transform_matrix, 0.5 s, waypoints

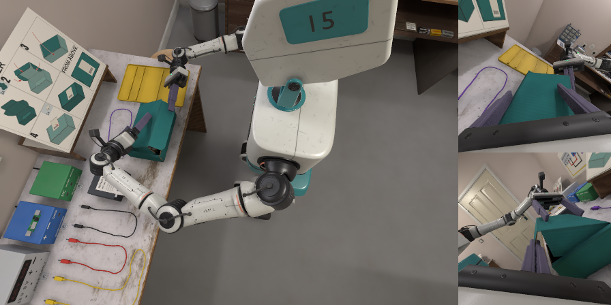R 481 -61 927, -10 99 -5, 64 3 -76, 2. L 596 26 916, 0 -85 -52, -75 -35 57, 120. Base. Camera 155 373 1792, 5 -32 -94, -98 -20 2
right matrix: 0.758 0.644 -0.105 0.481 0.115 0.026 0.993 -0.061 0.642 -0.764 -0.055 0.927; gripper: 0.002
left matrix: 0.666 -0.746 -0.005 0.596 -0.394 -0.346 -0.851 0.026 0.633 0.569 -0.525 0.916; gripper: 0.120
base: 0.000 0.000 0.000

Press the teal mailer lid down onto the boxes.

right matrix: 0.938 0.326 -0.118 0.474 0.121 0.012 0.993 -0.061 0.325 -0.945 -0.028 0.941; gripper: 0.000
left matrix: 0.670 -0.742 -0.008 0.595 -0.397 -0.350 -0.848 0.026 0.627 0.572 -0.529 0.916
